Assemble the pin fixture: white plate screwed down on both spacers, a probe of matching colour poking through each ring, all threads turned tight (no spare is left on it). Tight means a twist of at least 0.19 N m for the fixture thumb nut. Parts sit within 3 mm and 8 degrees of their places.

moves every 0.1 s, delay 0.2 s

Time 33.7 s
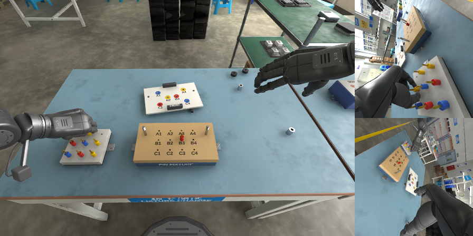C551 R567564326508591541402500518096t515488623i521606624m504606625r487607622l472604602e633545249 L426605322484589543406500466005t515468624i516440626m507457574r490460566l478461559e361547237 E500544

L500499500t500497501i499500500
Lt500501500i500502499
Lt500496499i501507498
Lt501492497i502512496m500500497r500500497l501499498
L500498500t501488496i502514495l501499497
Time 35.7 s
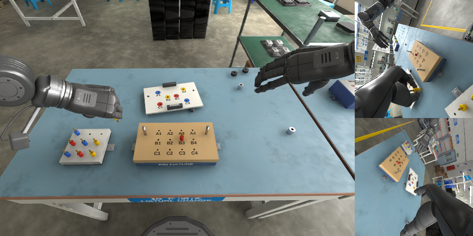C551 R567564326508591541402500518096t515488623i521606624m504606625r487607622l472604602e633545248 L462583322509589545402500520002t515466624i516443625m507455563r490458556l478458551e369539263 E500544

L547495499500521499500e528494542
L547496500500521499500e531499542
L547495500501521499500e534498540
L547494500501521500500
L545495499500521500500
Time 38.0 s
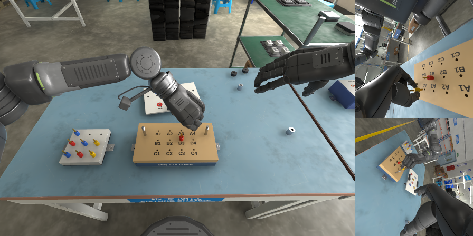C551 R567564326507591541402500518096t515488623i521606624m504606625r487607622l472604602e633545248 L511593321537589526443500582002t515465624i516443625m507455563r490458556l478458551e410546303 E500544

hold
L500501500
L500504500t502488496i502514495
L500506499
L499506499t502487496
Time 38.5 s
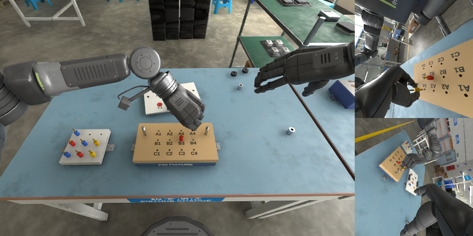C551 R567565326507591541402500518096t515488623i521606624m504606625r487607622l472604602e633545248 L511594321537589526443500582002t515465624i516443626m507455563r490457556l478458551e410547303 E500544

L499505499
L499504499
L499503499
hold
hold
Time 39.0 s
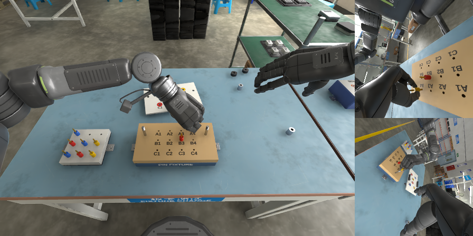C551 R567564326507591541402500518096t515488623i521606624m504606625r487607622l472604602e633545248 L511597321537589526443500582002t515465624i516443626m507455563r490457556l478458551e410548303 E500544

hold
L499503499501500500500t502484494i503517493e500497500
L500507499503500500500t503475489i505526488m500500501l501500501
L500509499t503473488i505528486
L499509499i506529486
L499506499m500500499
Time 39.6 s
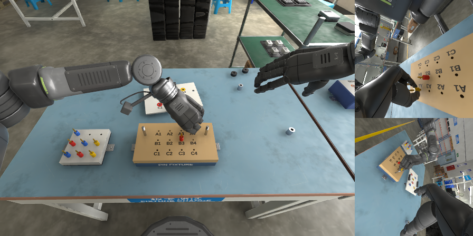C551 R567565326507591541402500518096t515488623i521606624m504606625r487607622l472604602e633545248 L511598321537588528443498582000t515464623i516443626m507455563r490457556l478458551e410548303 E500544

hold
hold
L499502500t503479492i504522491
L499500500t501493498i501508498
L499499500t500501500i500499500
L499498500
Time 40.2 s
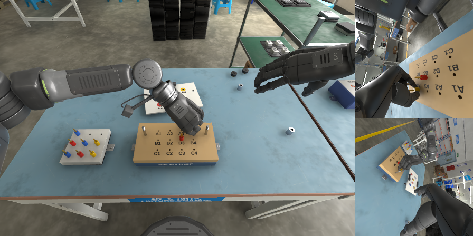C551 R567565326507591541402500518096t515488623i521606624m504606625r487607622l472604602e633545248 L511599321538588528443498582001t515464624i516443626m507455562r490457556l479458551e410548303 E500544

L500492500t500502500i500499500
L499483499t500502500i500498500
L497468498t500506500i499494499m500500502r500501501l500501501
L492459497i499494499m500501505r500500503l500500503e492479496
L480459495500499499500t500503500m500503506r500502506l500501504e483478491
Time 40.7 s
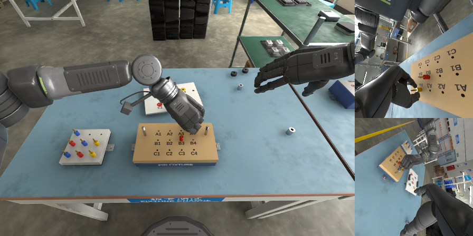C551 R567565326507591541402500518096t515488623i521606624m504606625r487607622l472604602e633545248 L511592321537588528443498582009t514470624i515438625m507455563r490458557l478458552e410546303 E500544

L467468493499497500500m499501504r500501503
L454482490499493500500m499500502r500500502l501503504
L445493488499489500500m499500502r500500502l501502503e452498467
L440502487499488500500m500500502l501501503e448500459
L439504486499489501500m500500502l500500502
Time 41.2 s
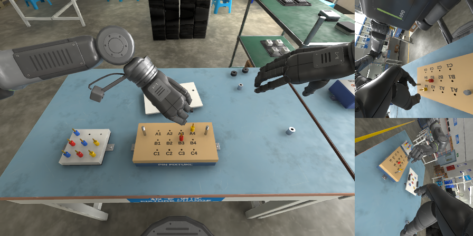C551 R567564326507591541402500518096t515488623i521606624m504606625r487607622l472604602e633545248 L495581318535588531436499577011t514472624i515434625m506457569r490458562l479461557e394540294 E500544

L440506486499491501500m500500502r500500502
L441506487498491501500i500501500m500500502
L440506487498491500500m500500502
L440506487499491500500m500500502r500501501e468505444
L440505487499491501500m500500502
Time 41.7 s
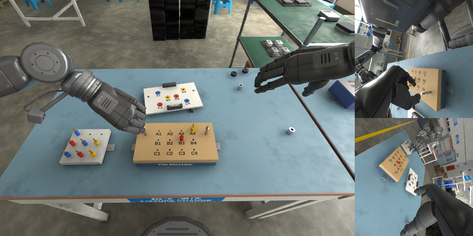C551 R567565326507591541402500518096t515488623i521606624m504606625r487607622l472604602e633545248 L466584313529589534424500565011t514472624i515434625m506457572r490459565l479461559e373543271 E500544

L440505487499490501500r500501501
L440505486499490501500m500499502
L441506487499490501500m500499501
L444508488498489501500
L447510489498488501500
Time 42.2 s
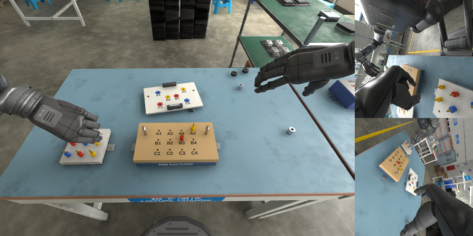C551 R567564326507591541402500518096t515488623i521606624m504606625r487607622l472604602e633545249 L434587307522590538414500550011t514472624i515435625m506457574r490460566l479461559e362545243 E500544

L454517490
L462523492
L477528495
L489529499
L498526500
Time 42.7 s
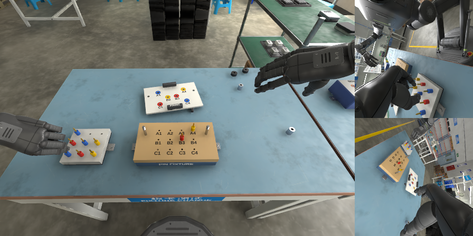C551 R567564326508591541402500518096t515488623i521606624m504606625r487607622l472604602e633545249 L416597303519590538410500543011t514472624i515435625m507456574r490460566l479461559e361546227 E500544

L500521500
L501512500
L501505500500499500500
hold
hold
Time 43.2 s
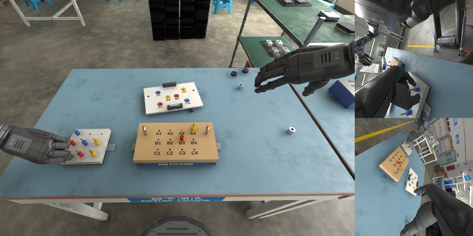C551 R567564326508591541402500518096t515488623i521606624m504606625r487607622l472604602e633545249 L416605303518591538409500542011t514472624i515435625m507456574r490460566l479461559e361547228 E500544

hold
hold
hold
L501499501
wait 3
Lt500499500i500502500
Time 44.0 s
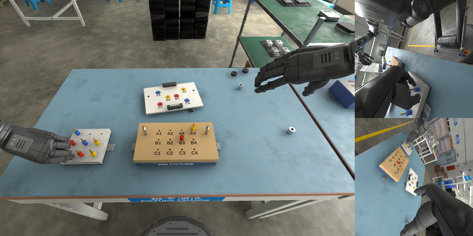C551 R567564326508591541402500518096t515488623i521606624m504606625r487607622l472604602e633545249 L416605303518591538409500542011t514472624i515435625m507456574r490460566l479461559e361547228 E500544

Lt501497500i501505500
hold
Lt500497501i500505500
Lt500497500i500505500
Lt500497500i500505500
Lt500495500i500501500
Lt500501500i500502499
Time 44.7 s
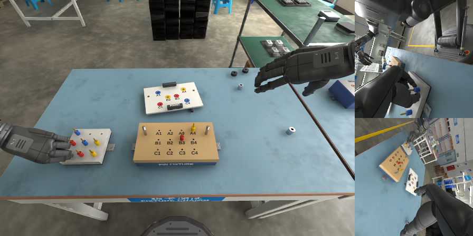C551 R567564326508591541402500518096t515488623i521606624m504606625r487607622l472604602e633545249 L416605303518591538409500542004t515467624i516441626m506456574r490460566l479461559e361547228 E500544

Lt500496499i501507498m500500499
Lt501491497i502512496m500500497r500500497l500500498
L500498500t501487496i502513495l501500497
L500490500m500500497
L500480500i502513496m500500497r500500497l501499497
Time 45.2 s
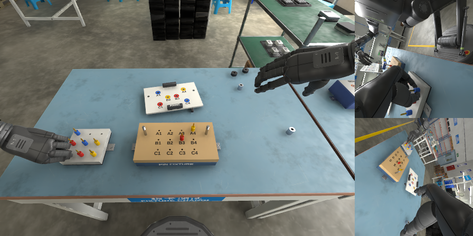C551 R567564326508591541402500518096t515488623i521606624m504606625r487607622l472604602e633545249 L416605303518591538409500542002t515466624i516443625m507456572r491460564l479461558e361547228 E500544

L504469500m500500497
L510462500t502487496i502512496m500500497r500500497l500500498
L522463500m500500497r499500497l500500498
L534470500
L546480501500499500500m500500497r500499498l500499498
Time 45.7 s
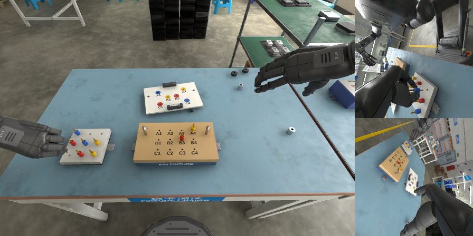C551 R567564326508591541402500518096t515488623i521606624m504606625r487607622l472604602e633545249 L420591303518591539409500542002t514466624i516444625m507456568r490460560l479460554e361546228 E500544

L554489501500498500500
L558495501500498500500t503487496m500500497r500499498l500499498
L560497501e505495543
L559498501500499499500e509492546
L559497501501498499500m500499499r499498499l500499500
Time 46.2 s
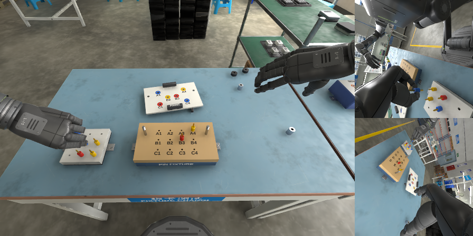C551 R567564326508591541402500518096t515488623i521606624m504606625r487607622l472604602e633545249 L445586303517591538408500540002t515466624i516444625m507456564r490459557l478459551e362546243 E500544

L559498501
L559498501500498500500
L559498501
L558498501500498499500e536487556
L558498501
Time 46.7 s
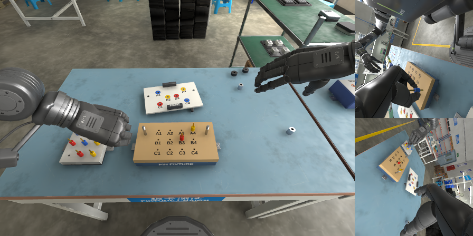C551 R567564326508591541402500518096t515488623i521606624m504606625r487607622l472604602e633545248 L473585304515591539407499537002t515466624i516444625m507455563r490457556l478458551e372541269 E500544

L558498500501498499500
L557499500501498500500
L555502500500498500500
L549509501e548496535
L540516501500499499500
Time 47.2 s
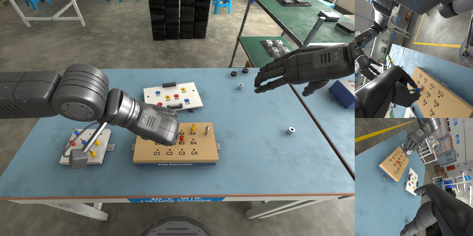C551 R567564326508591541402500518096t515488623i521606624m504606625r487607622l472604602e633545248 L500585304514591540406499535002t515466624i516444625m507455563r490457556l478458551e394536293 E500544

L524519500
L510519500
L501512500
hold
hold
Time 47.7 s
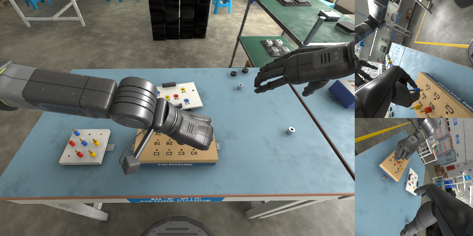C551 R567564326508591541402500518096t515488623i521606624m504606625r487607622l472604602e633545248 L512593304514591539406500534002t515466624i516444625m507455563r490457556l478458551e406539301 E500544

hold
hold
L499499499
L498499499t504487496i502511496
L498499498
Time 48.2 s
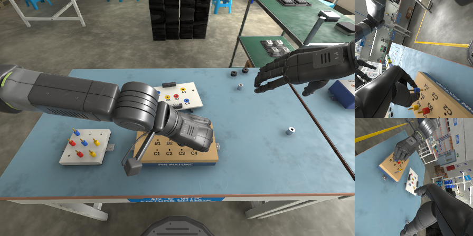C551 R567564326507591541402500518096t515488623i521606624m504606625r487607622l472604602e633545248 L512593304515591540406500534002t515466624i516444625m507455563r490457556l478458551e406539301 E500544

hold
hold
hold
L499501500t502486495i502512495
L500503500t502485495
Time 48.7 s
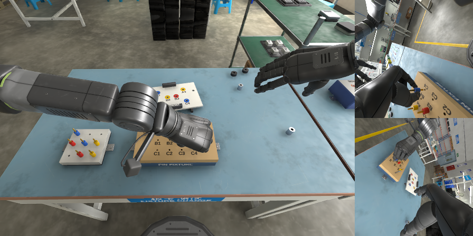C551 R567564326507591541402500518096t515488623i521606624m504606625r487607622l472604602e633545248 L512593304515591540406500534002t516466624i516444626m507455563r490457556l478458551e406539301 E500544

L500505500i502513495
L500505499
L499506499
L499505499
L499503499
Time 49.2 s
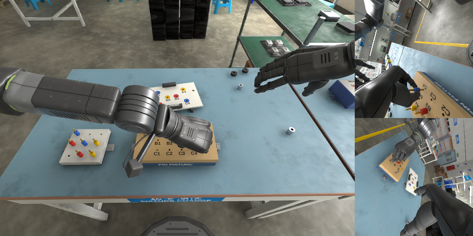C551 R567564326507591541402500518096t515488623i521606624m504606625r487607622l472604602e633545248 L512596304515591540406500534002t515465624i516443625m507455563r490457556l478458551e406541301 E500544

hold
hold
L499503499t503483494i503517494
L499507500501500500500t505474489i505525488m500500501
L499510500t505472488i505527487
L500509500i505528486
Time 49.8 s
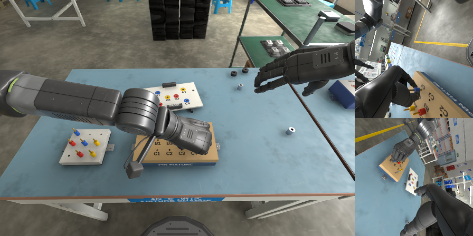C551 R567564326507591541402500518096t515488623i521606624m504606625r487607622l472604602e633545248 L512597304515591540406500534001t516465624i517443626m507455563r490457556l478458551e406543301 E500544

L499506499t504472487m500500499
hold
L499504500
hold
hold
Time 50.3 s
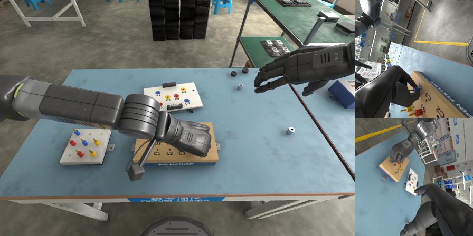C551 R567564326507591541402500518096t515488623i521606624m504606625r487607622l472604602e633545249 L512599304515590541406500534001t515465624i516444625m507455563r490457556l478458551e406544302 E500544

L499502500t502485495i502514494
L499500500t500501500i500501500
Li500499500
L499498500t500501500i500499500
L499491500t500501500i500498500
L499482500t500502500i499498500
L498468500t500506500i499493499m500501504r500500503l501502502e498476497
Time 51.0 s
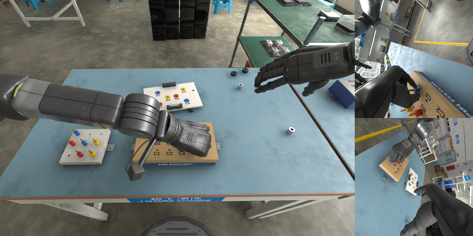C551 R567564326507591541402500518096t515488623i521606624m504606625r487607622l472604602e633545248 L512599304514590540406500534005t515468624i516441626m507455563r490457556l478458551e406543301 E500544

L495457500t500505500r500501504l500501503
L486453501t500502500m500501508r500502507l501502505
L475459503m499500505l500501504
L460473506500496500500i500500501m499500504r500499503
L449487508500493500500m500500502r500500502l500500502
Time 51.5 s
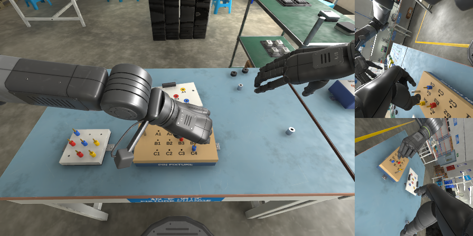C551 R567564326507591541402500518096t515488623i521606624m504606625r487607622l472604602e633545248 L505579306514590541406500534012t515472624i515434625m506456570r490459563l478460557e401532297 E500544

L442500508500492500500m500500502r500500502e453509461
L439507509500493500500m500500502l501500502e452513455
L439510509499493500500m500500502e456515452
L439511510499494500500m500500502r500501501e461517450
L439510510500494501500e466516449
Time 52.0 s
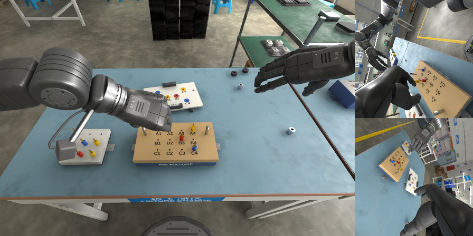C551 R567564326507591541402500518096t515488623i521606624m504606625r487607622l472604602e633545248 L481580310510590542403500523011t515472624i515435626m506457573r490459565l479461559e378536278 E500544

L438510510500494501500e471514448
L438511510500493501500e476513449
L439510510500493500500e482510452
L440511510500493500500
L440510510500494500500
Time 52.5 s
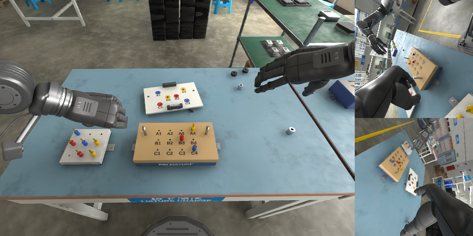C551 R567564326507591541402500518096t515488623i521606624m504606625r487607622l472604602e633545248 L452585316506590542401500513011t515472624i515435626m506457574r490460566l479461559e365543253 E500544

L440511510499493501500
L442512510499492501500
L448516509500493501500
L456520507
L472524504
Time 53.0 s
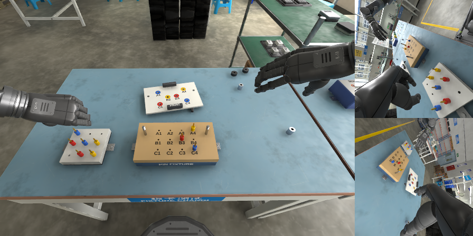C551 R567564326508591541402500518096t515488623i521606624m504606625r487607622l472604602e633545249 L424591321501591542400500501011t515472624i515435626m506457574r490460566l479461559e361546237 E500544

L486526502
L496526501
L499521501
L501513500
hold
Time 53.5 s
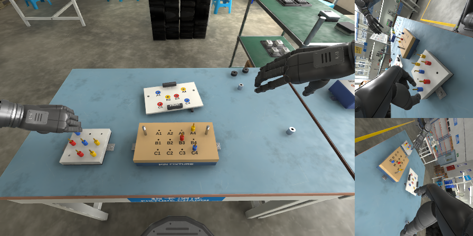C551 R567564326508591541402500518096t515488623i521606624m504606625r487607622l472604602e633545248 L416604322500591542400500500011t515472624i515435626m506457574r490460566l479461559e361547235 E500544

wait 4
L501499500
hold
L501499500
L501499500
hold
hold
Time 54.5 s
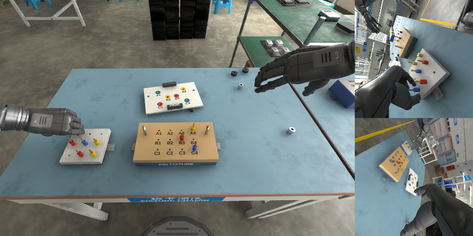C551 R567564326508591541402500518096t515488623i521606624m504606625r487607622l472604602e633545248 L416605322500591542400500500011t515472624i515435626m506457574r490460566l479461559e361547236 E500544

Lt500499501i500504500
Lt500497501i500506500
Lt500496501i501507500
Lt500494500i501507500
Lt500494500i501507500
Lt500494499i500502499
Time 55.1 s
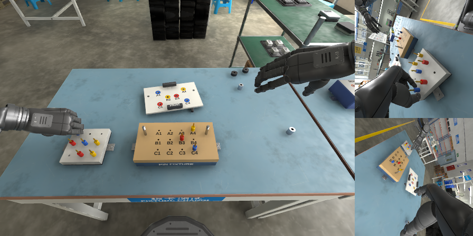C551 R567564326508591541402500518096t515488623i521606624m504606625r487607622l472604602e633545249 L416605322500591542400500500004t515467625i516442626m506456574r490460566l479461559e361547236 E500544

Li501506498
Lt501491497i502511496m500500498r500499498l500500499
Lt502487495i503516494m500500497r500500497l500500497
Lm500500497l501500497
L500497500m500500497r500500497
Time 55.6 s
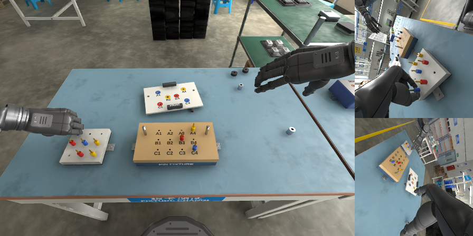C551 R567564326508591541402500518096t515488623i521606624m504606625r487607622l472604602e633545248 L416605322500591542400500500001t515466624i516443626m506456572r490460564l478460557e361547236 E500544

L500489500t501487496m500500497r500500497l501499498
L502479500m500500497l500500498
L512470499500499500500m500500497r500500497l500500498
L525467499500498500500m500500497l500500498
L542471500500495500500
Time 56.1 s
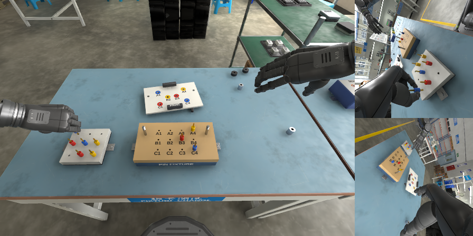C551 R567564326508591541402500518096t515488623i521606624m504606625r487607622l472604602e633545248 L418598322500591542400500500001t515466624i517444626m506456568r490460560l479460554e361547236 E500544

L553477500500491500500m500500497r500499498l500499498
L560481500500490500500e505493534
L561482499500490499500e510489542
L562483499500491499500m500499498r500499499l500499499e516485550
L562484499500491499500
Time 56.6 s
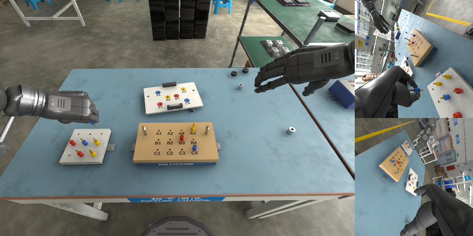C551 R567564326508591541402500518096t515488623i521606624m504606625r487607622l472604602e633545248 L445586322494591542401500486002t515466624i517444626m507456564r490459557l478459552e364544249 E500544

L563484499500491500500
L562486499500490500500t502486496r500499499
L560490500500489499500
L555498500500489499500e544487555
L544514499500492499500
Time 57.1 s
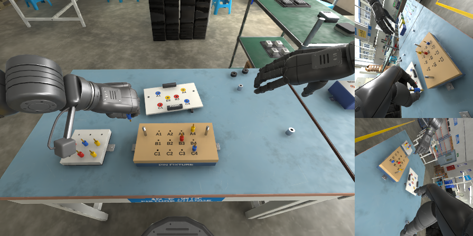C551 R567565326508591541402500518096t515488623i521606624m504606625r487607622l472604602e633545248 L471581322488591541404499472002t515466624i517444626m507455562r490458556l478458551e378538278 E500544

L532527498
L517531498
L506526499
L500515499
hold
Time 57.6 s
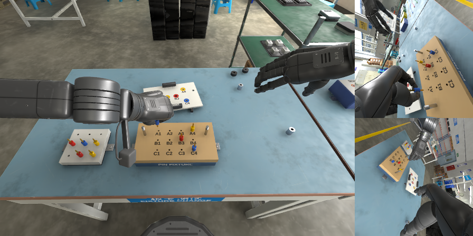C551 R567564326507591541402500518096t515488623i521606624m504606625r487607622l472604602e633545248 L485591321485591539406500466002t515466625i517444626m507455562r490458556l478458551e391541291 E500544

hold
L499499499
hold
hold
hold
hold
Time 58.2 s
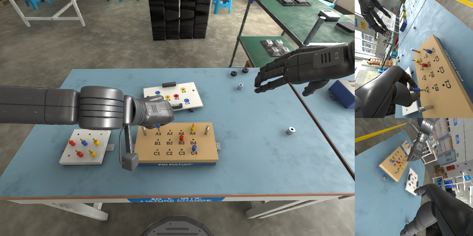C551 R567564326507591541402500518096t515488623i521606624m504606625r487607622l472604602e633545248 L485593321485591540406500466002t515466625i517444626m507455562r490458556l478458551e391542291 E500544

L498499499
hold
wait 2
L499501499t503485495r499499499
L500503499
L500505499
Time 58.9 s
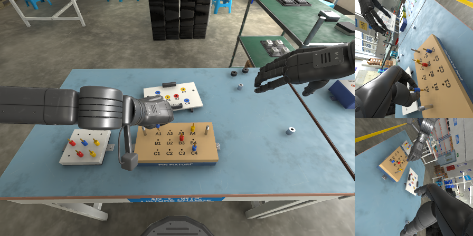C551 R567564326507591541402500518096t515488623i521606624m504606625r487607622l472604602e633545248 L485593321485591540406500466002t516466624i517444626m507455562r490457556l478458551e391542291 E500544

L500506500i502515494
L499506499
L499505499
hold
hold
